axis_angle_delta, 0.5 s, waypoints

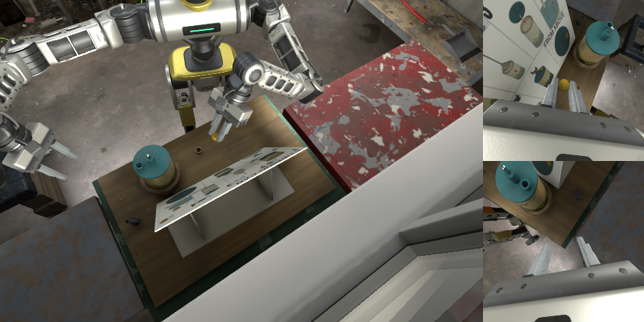R 473 -420 1120, 14 31 -94, 91 -41 0, 50. L 450 -14 1117, 32 -47 -82, -83 -56 -1, 21. Base. Camera 835 -42 1793, -39 11 -91, 20 98 3

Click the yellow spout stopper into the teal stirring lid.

right position: 0.0 0.0 0.0; rotation: -0.15 0.38 -0.92 0.3
left position: 1.5 -12.9 1.4; rotation: -0.06 -0.04 -1.00 4.3; gripper: 0.0
base: 0.0 0.0 0.0
